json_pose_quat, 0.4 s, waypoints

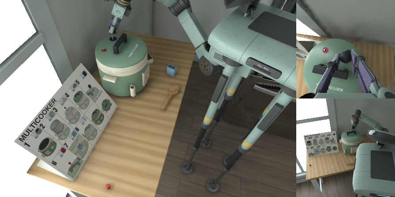R 662 290 319, 35 23 -91, 53 -85 0, 29. Base. Camera -75 853 911, 41 -46 -79, -74 -67 0
{"arm": {"position": [0.662, 0.290, 0.319], "rotation": [0.062, -0.939, -0.270, -0.206], "gripper": 0.029}, "base": [0.000, 0.000, 0.000]}

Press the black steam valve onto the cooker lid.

{"arm": {"position": [0.678, 0.281, 0.295], "rotation": [0.058, -0.942, -0.259, -0.207], "gripper": 0.000}}
